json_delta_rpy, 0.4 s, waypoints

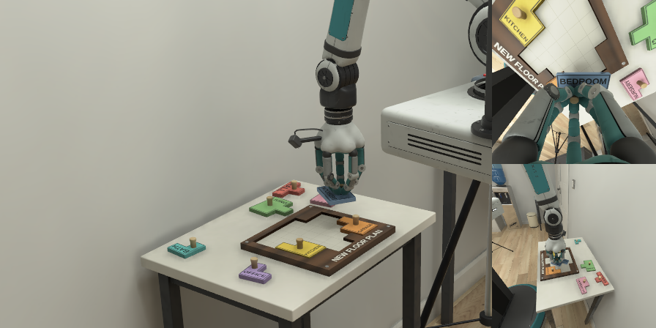R 457 35 102, 0 -1 -100, 21 -98 1, 9, tips 0 -11 146, 11 -3 146, 7 10 146, -8 11 146, -11 -4 147. Base. Camera -769 1165 752, 77 -55 -33, -60 -80 -6

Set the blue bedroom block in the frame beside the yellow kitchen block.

{"arm": {"position": {"x": 20.7, "y": 89.2, "z": -0.7}, "rotation": {"roll": 0.4, "pitch": 0.1, "yaw": -30.3}, "grip": 0.00, "thumb": {"thumb_x": 0.0, "thumb_y": 6.3, "thumb_z": -3.5}, "index": {"index_x": -8.9, "index_y": 2.8, "index_z": -5.4}, "middle": {"middle_x": -5.3, "middle_y": -8.0, "middle_z": -5.3}, "ring": {"ring_x": 5.3, "ring_y": -7.8, "ring_z": -4.5}, "little": {"little_x": 10.1, "little_y": 3.0, "little_z": -5.4}}, "base": {"forward": -0.1, "left": 0.0, "turn_left": 0.0}}
